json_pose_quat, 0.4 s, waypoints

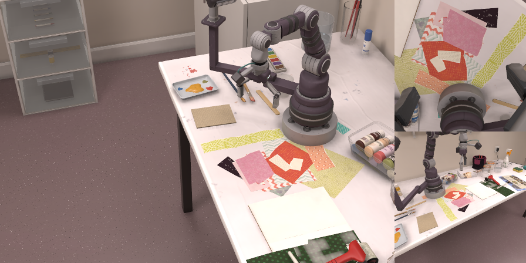R 258 -64 255, 0 0 -100, 0 -100 0, 92. Camera 1554 518 1302, -67 -40 -63, -50 87 -2
{"arm": {"position": [0.258, -0.064, 0.255], "rotation": [0.000, -1.000, 0.000, 0.000], "gripper": 0.092}}

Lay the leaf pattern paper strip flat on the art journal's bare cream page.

{"arm": {"position": [0.257, -0.078, 0.240], "rotation": [0.000, -1.000, 0.022, 0.000], "gripper": 0.067}}
